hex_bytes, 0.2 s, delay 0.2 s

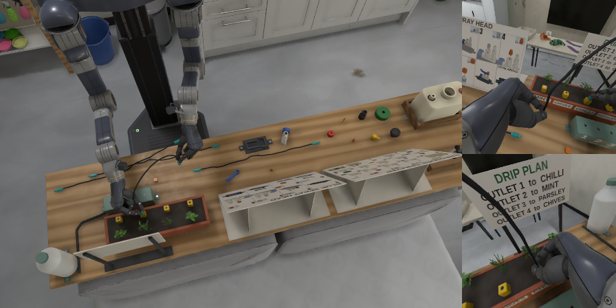R -327 1259 351, 66 69 -28, -43 5 -90, 0, tips 15 38 124, 17 56 125, 6 43 71, -10 41 61, -21 40 56. L -183 1214 535, -51 71 -49, -69 0 72, 0, tips 15 -38 125, 16 -53 126, 6 -45 63, -10 -43 56, -22 -42 51. Base. Camera 2206, 1 91 42, 100 -1 0

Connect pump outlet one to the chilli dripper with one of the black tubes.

8018057FA800800800EFB8008008008057EF8008008008008018008157FC7F980E800800800800800800FFF800800800800800800800800800800800800800800800800800800
